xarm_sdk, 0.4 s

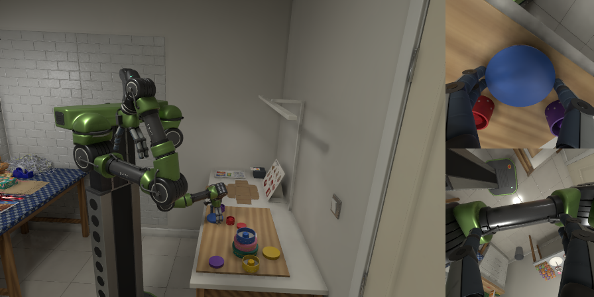R 271 -205 1459, 0 0 -100, 100 0 0, 126, tips 0 -75 146, 12 74 147, -12 74 147. L 208 510 830, 0 0 -100, -82 57 0, 109, tips 0 65 146, 12 -61 147, -12 -61 147. Base. Camera 1042 -834 1742, -49 83 -27, 85 52 4
right.set_servo_cartesian([271.2, -205.4, 1459.5, -179.9, 0.0, 90.0])
right.set_gripper_position(850)
right.move_thumb(0.0, -74.8, 145.6)
right.move_index(11.5, 73.6, 146.7)
right.move_middle(-11.5, 73.6, 146.7)
left.set_servo_cartesian([208.1, 509.6, 829.9, -179.8, 0.2, -124.6])
left.set_gripper_position(731)
left.move_thumb(0.0, 64.6, 146.1)
left.move_index(11.5, -61.3, 147.1)
left.move_middle(-11.5, -60.6, 146.8)
base.move(0.0, 0.0, 0.0)

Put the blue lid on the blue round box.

left.set_servo_cartesian([207.8, 509.6, 830.3, -179.8, 0.2, -124.6])
left.set_gripper_position(606)
left.move_thumb(0.0, 54.8, 147.7)
left.move_index(11.5, -54.6, 147.9)
left.move_middle(-11.5, -52.2, 147.7)
base.move(0.0, 0.1, 0.0)
